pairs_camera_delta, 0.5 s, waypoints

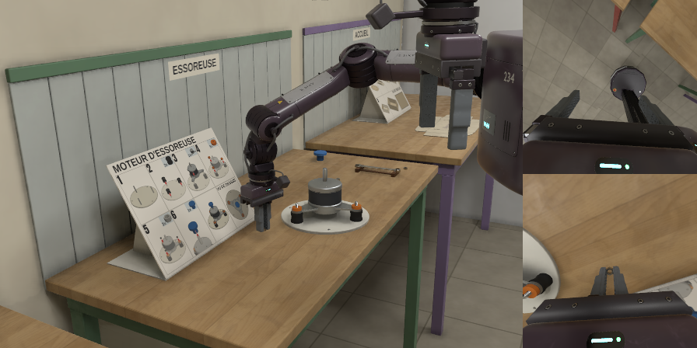R 5 136 1427, 3 95 31, -73 23 -64, 12. L 234 -60 705, 4 95 31, -1 -31 95, 110. Base. Camera 619, -3 -95 -31

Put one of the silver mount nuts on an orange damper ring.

R: position x=+62 y=-64 z=+68 rotation rx=-1.5 ry=-41.5 rz=-13.8 grip=-12 | L: position x=+0 y=+0 z=+1 | base forward=+0 left=+0 turn_left=+0.0
